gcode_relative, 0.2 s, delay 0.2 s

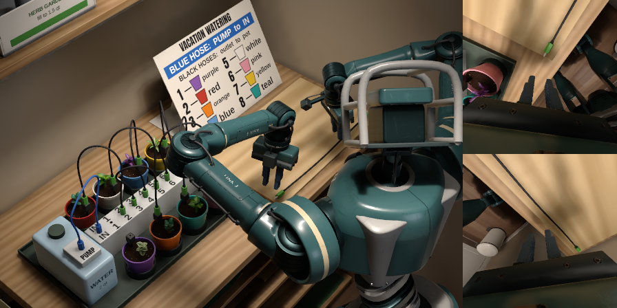R 431 -238 104, -3 -17 -98, 98 -21 1, 22. L 374 38 103, -8 13 -99, -87 -50 0, 22. Base. Camera -673 876 1488, 60 -40 -69, -56 -83 1

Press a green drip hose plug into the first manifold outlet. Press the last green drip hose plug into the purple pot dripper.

T1 G91 G1 X14.6 Y-36.2 Z-7.0 A-4.8 B0.5 C6.2 S21.5
T2 G91 G1 X4.7 Y-13.9 Z-7.3 A3.4 B2.0 C-3.1 S21.5
